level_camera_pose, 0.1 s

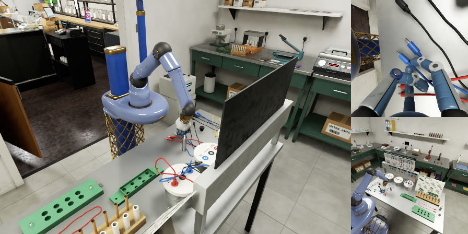R 41 779 1114, -15 89 44, 29 47 -84, 18, tips 0 28 102, 13 4 146, -9 4 145. Base. Camera 794, 1 51 86, 100 -2 0
R510695529485589544529547416018t500500500i500500500m500500500 B500500500

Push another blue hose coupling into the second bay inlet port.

R510695529485588544529547416027t500500498i501506500m492507501
